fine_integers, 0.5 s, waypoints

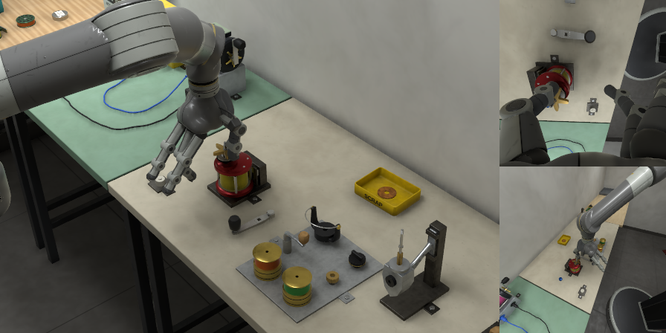R 585 -183 130, 1 0 -100, -93 36 -1, 84, tips 0 -56 176, 30 125 157, 0 51 178, -30 124 157. Camera -539 -1030 1159, 67 45 -60, 53 -85 -4
58532,-18326,12980,-17790,25866,-103,8404,0,-5641,17579,3034,12452,15687,0,5093,17811,-3034,12425,15725

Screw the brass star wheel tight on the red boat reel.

57531,-17022,12963,-17970,25767,51,6705,0,-2662,17163,3034,12400,15736,0,5024,17773,-3034,12455,15698
